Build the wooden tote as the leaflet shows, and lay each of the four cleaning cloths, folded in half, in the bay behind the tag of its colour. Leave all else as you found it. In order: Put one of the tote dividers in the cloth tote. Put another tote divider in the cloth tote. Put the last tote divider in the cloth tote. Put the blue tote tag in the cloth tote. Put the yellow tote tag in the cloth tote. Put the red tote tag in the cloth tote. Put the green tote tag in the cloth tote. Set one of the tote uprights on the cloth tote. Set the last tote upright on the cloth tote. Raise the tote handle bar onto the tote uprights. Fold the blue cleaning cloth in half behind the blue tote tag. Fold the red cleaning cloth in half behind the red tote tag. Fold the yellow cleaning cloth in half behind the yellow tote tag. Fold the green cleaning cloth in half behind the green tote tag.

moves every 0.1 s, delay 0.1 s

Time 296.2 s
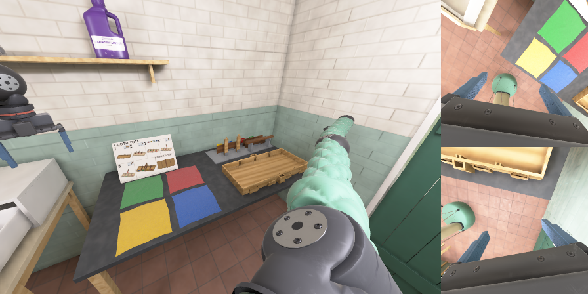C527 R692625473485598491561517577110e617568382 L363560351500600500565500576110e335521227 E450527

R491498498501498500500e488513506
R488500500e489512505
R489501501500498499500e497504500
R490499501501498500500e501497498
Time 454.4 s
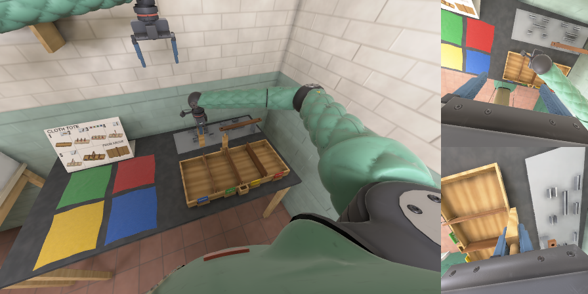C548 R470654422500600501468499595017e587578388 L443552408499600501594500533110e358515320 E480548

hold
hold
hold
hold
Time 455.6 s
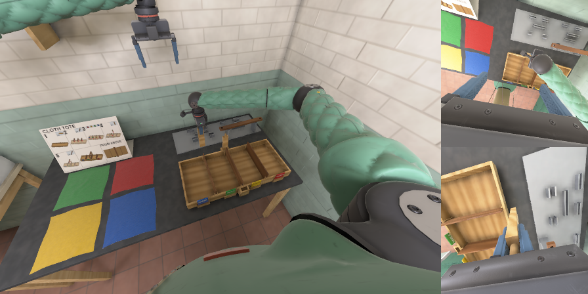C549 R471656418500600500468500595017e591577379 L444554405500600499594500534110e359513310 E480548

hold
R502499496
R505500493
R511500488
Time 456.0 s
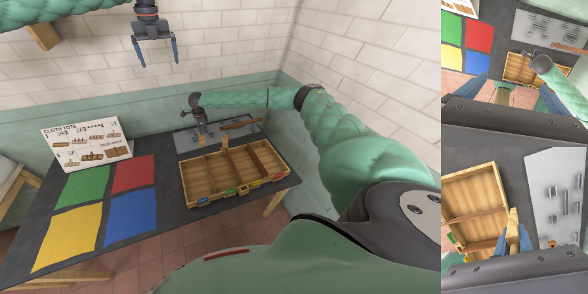C548 R472655418500600500468500595017e591577381 L444553405500600500594500534110e359513312 E480548

R516499482
R521498474
R524497469
R525498468e522501492
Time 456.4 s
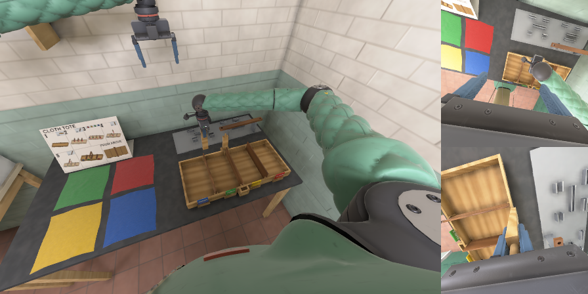C549 R478656411500600500468500595017e599577378 L444554405500600500594500534110e359513311 E480548

R526499468e521499492
R524499469
R525499470
R526500470
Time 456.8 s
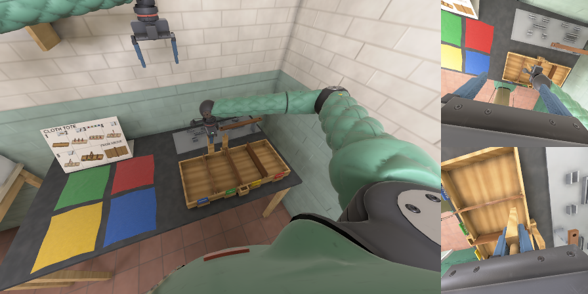C548 R488655399500600501468499595017e610576374 L444554405500600500594500534110e358513312 E480548

R526499470
R526499469
R526499469e522499488
R527500469e522496488
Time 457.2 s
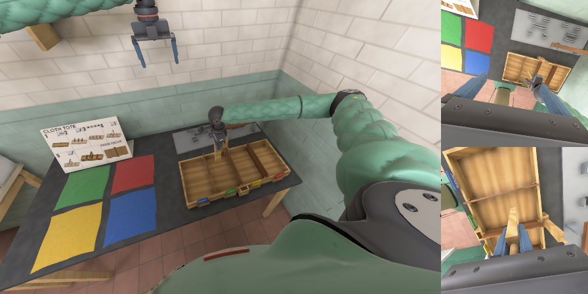C549 R500656385500600500468500595017e624576367 L444554405500600500594500534110e358513312 E480548

R526500470e522498487
R526500470e523500485
R526500470e523500484
R527500470e523497484
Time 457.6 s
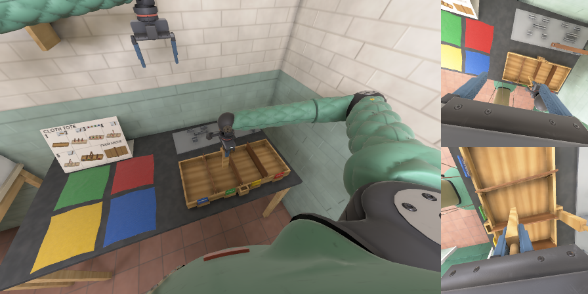C548 R510656375500600500468500595017e632575362 L444554405500600500594500534110e358514312 E480548

R527500471e523498483
R526499471e523499482
R526499470e523498481
R526500469e521497481
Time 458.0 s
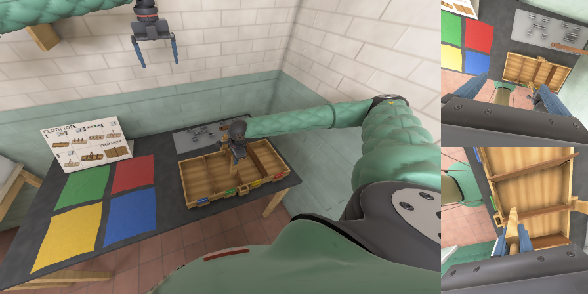C548 R521657363500600500468500595017e643574354 L444554405500600500594500534110e358514312 E480548

R526501471e521497480
R524503473e519498481
R521508476e516499484
R513514484
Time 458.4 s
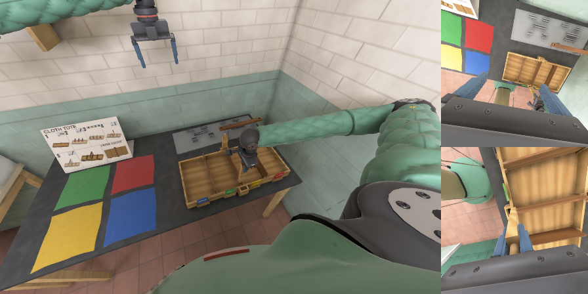C548 R531658352500600500468500595017e653572344 L443554405500600500594500534110e358514312 E480548

R505518493
R501517498
R499513498
hold
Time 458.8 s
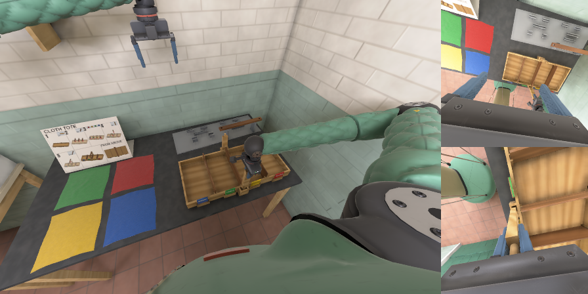C548 R535665348500600500468500595017e655574342 L443553406500600500594500534110e357514313 E480548

hold
R500498499
hold
hold
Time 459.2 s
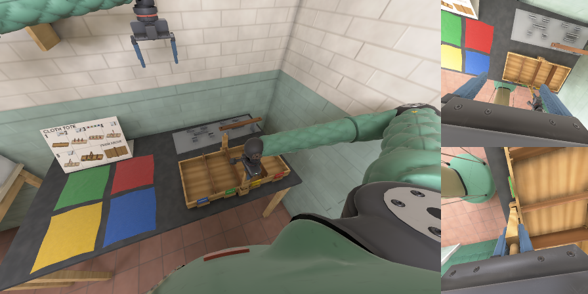C548 R535666348500600500468500595017e655574342 L443554405500600500594500534110e358514312 E480548

hold
hold
R499500499
R499501499
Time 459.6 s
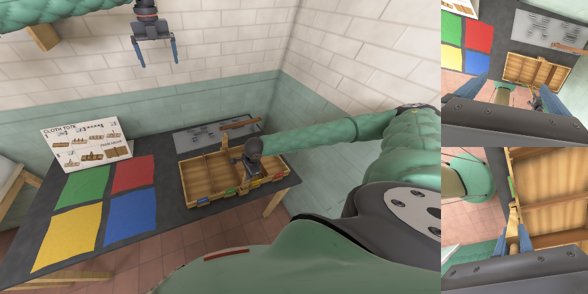C548 R535666348500600500468500595017e655574342 L443553406500600500594500534110e358514312 E480548

R499502499
R500502499
R500504499
R500504498
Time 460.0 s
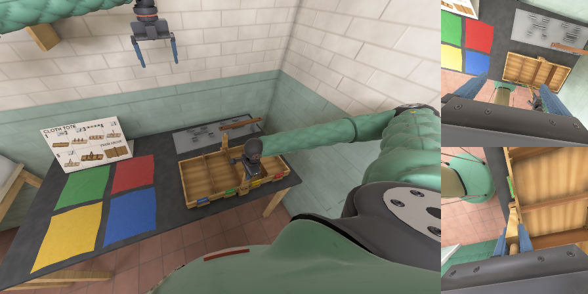C548 R535668349500600500468500595017e655575342 L443554406500600500594500534110e358514312 E480548

R499505498
R499504499
R499504499
R499504499
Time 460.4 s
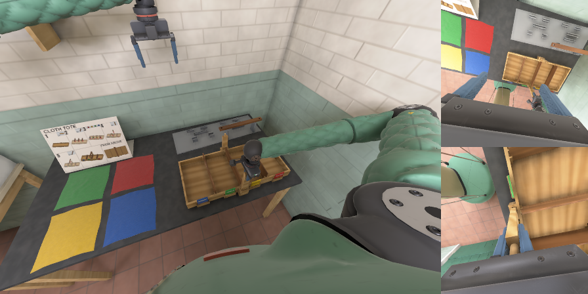C548 R535670349500600500468500595017e654576342 L443553406500600500594500534110e358514312 E480548

R500505498
R500505498
R500505498
R499504499
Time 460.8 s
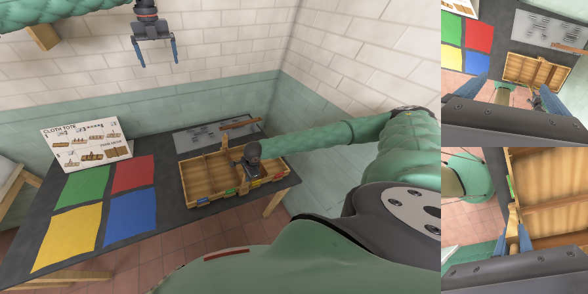C548 R535673349500600500468500595017e654577342 L443554406500600500594500534110e358514312 E480548

R499504499
R499504498
R500505498
R500505499
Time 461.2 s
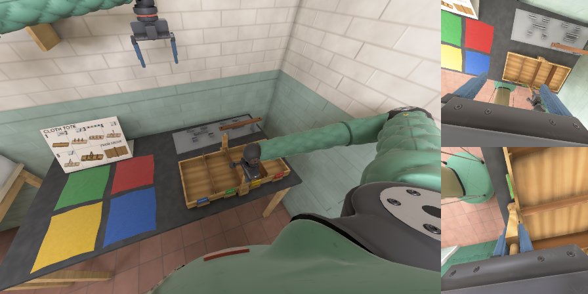C548 R535675349500600500468500595017e653578343 L443553406500600500594500534110e358514312 E480548

R499504499
R499504498
R499505498
R500505499
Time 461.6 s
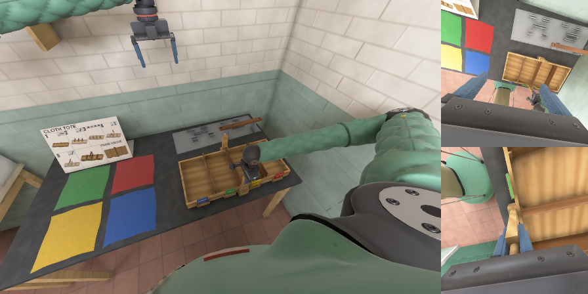C548 R535678349500600500468500595017e653579343 L443553406500600500594500534110e358514312 E480548

R499504499
R499504498
R499504498
R500505499
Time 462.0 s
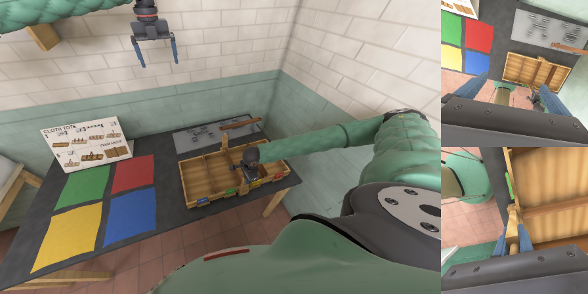C548 R535680349500600500468500595017e652580343 L443553406500600500594500534110e358514312 E480548

R500505499
R500504499
R499503499
R499502499
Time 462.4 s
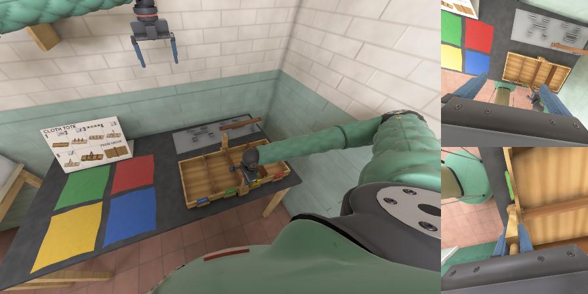C548 R535683349500600500468500595017e652581343 L443553406500600500594500534110e358514312 E480548

R500503499e496500504
R500504499
hold
R500499499
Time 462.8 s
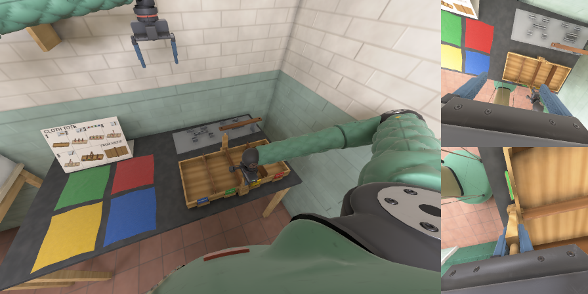C548 R535683349500600500468500595017e651581344 L443554406500600500594500534110e358514313 E480548

hold
hold
hold
hold
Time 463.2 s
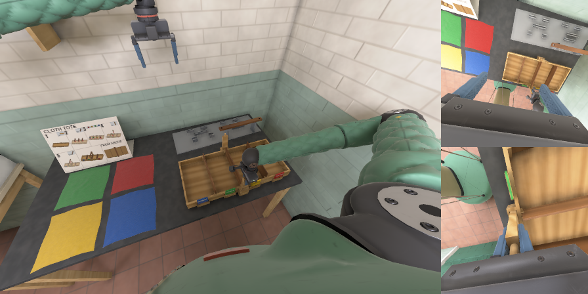C548 R535683349500600500468500595017e651581344 L443554406500600500594500534110e358514312 E480548

R499499498
R499499498500500500523
hold
hold
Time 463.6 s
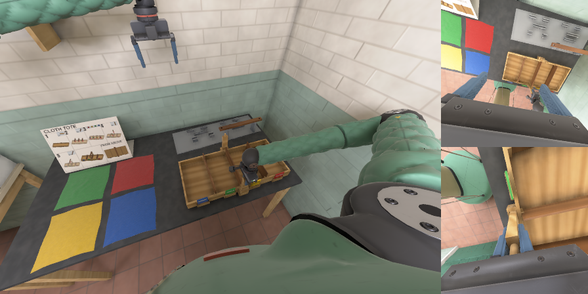C548 R535683349500600500468500595017e651581344 L443554406500600500594500534110e358514312 E480548

hold
hold
hold
R501494499
R502488499
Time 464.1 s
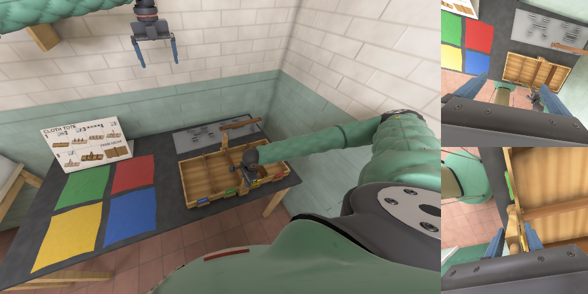C548 R535683349500600500468500595040e651581344 L443554406500600500594500534110e358514312 E480548

R504480500
R505474500
R507467502
R507464504
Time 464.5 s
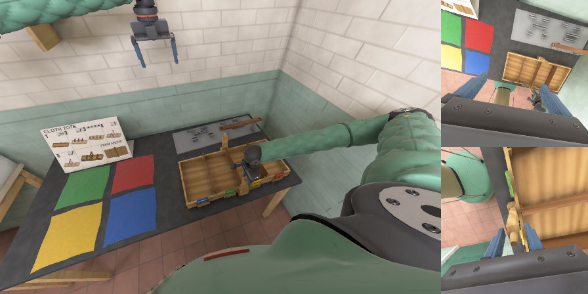C548 R536676349500600500468500595040e654578341 L443554406500600500594500534110e358514312 E480548

R507465510
R505469518500500500503
R503476526
R502480534e496490506
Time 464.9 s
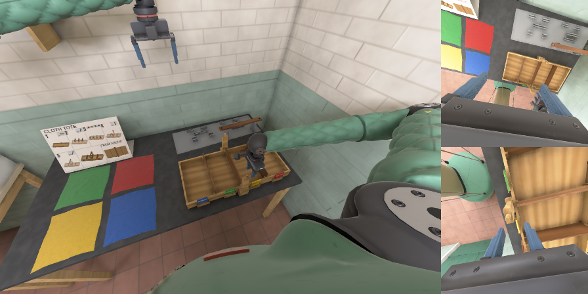C548 R539662355500600500468500595043e659570338 L443554406500600500594500534110e357514313 E480548

R501483537e494490509
R500483537500500500504
R501483536
R501482537
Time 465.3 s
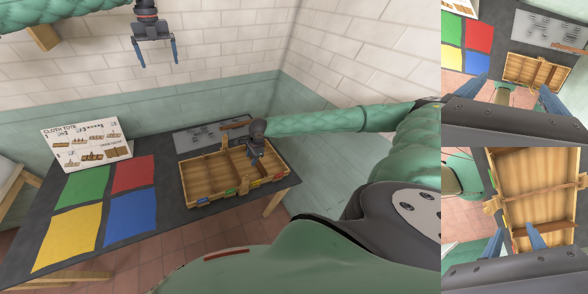C548 R540656368500600500468500595047e658567339 L443554406500600500594500534110e358514312 E480548

R501483537
R501483536501500499504
R500485532
R500487526
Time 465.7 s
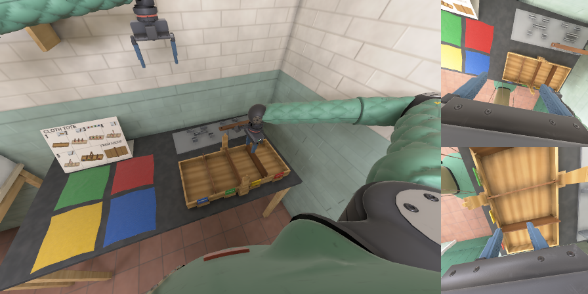C548 R541648386500600500468500595051e656565342 L443554405500600500594500534110e357514312 E480548

R500490519
R500493513
R500496505
hold
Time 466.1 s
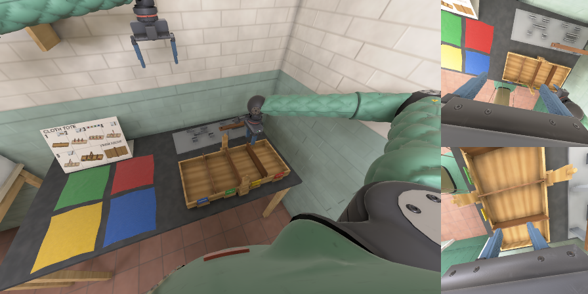C548 R541646393500600500468500595051e655564343 L443554405500600500594500534110e357514312 E480548

hold
hold
R499500503
R499502508
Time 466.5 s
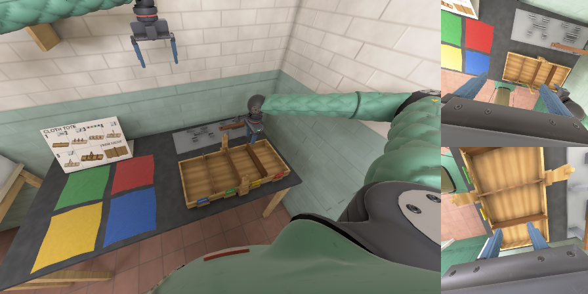C548 R542645394500600500468500595051e655564344 L443554405500600500594500534110e357514312 E480548

R499504516
R499505522500499500500e487503513
R499507530e484503516
R499509535e481505518
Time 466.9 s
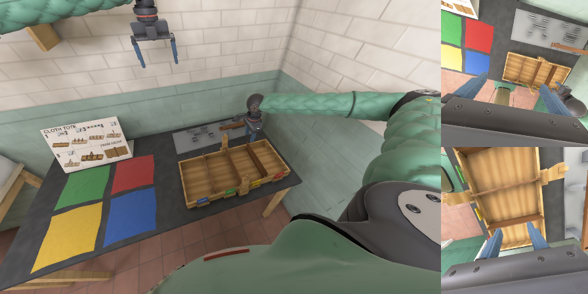C548 R541648402500600500468500595051e651565347 L443554405500600500594500534110e357514312 E480548

R499510538e479507519
R499509538
R499509538501499500500
R499509538
